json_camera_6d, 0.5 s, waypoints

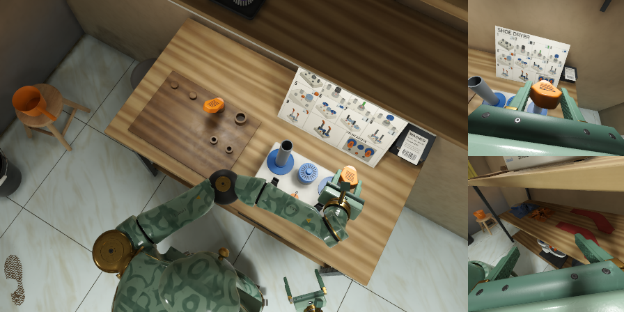R 253 455 1496, -20 -75 63, 97 -24 3, 110. L 329 68 1145, 42 -55 72, 87 47 -14, 54. Base. Camera 2266, 0 -30 -95
{"right": {"position": [0.253, 0.455, 1.496], "rotation": [-0.134, -0.615, -0.777, 0.970, -0.244, 0.025], "gripper": 0.110}, "left": {"position": [0.329, 0.068, 1.145], "rotation": [0.267, -0.686, -0.677, 0.869, 0.474, -0.138], "gripper": 0.054}, "base": [0.000, 0.000, 0.000]}

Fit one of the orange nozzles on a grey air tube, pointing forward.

{"right": {"position": [0.253, 0.455, 1.496], "rotation": [-0.135, -0.615, -0.777, 0.970, -0.244, 0.025], "gripper": 0.110}, "left": {"position": [0.328, 0.071, 1.145], "rotation": [0.266, -0.685, -0.678, 0.869, 0.474, -0.138], "gripper": 0.044}, "base": [0.000, 0.000, 0.000]}
